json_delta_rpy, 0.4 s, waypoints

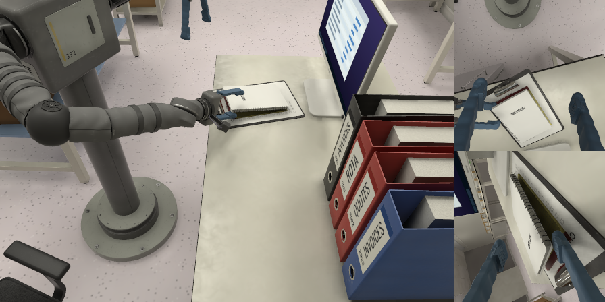R 578 168 70, 18 89 -41, -9 -40 -91, 70. L 380 250 257, 0 0 -100, -6 100 0, 124. Camera 1002 -607 785, -34 59 -73, 86 51 0

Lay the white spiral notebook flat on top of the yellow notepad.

{"right": {"position": {"x": 1.9, "y": -1.1, "z": -12.6}, "rotation": {"roll": -20.4, "pitch": 3.6, "yaw": -1.0}}, "left": {"position": {"x": -0.1, "y": -0.1, "z": 0.0}, "rotation": {"roll": -0.1, "pitch": 0.0, "yaw": 0.0}}}
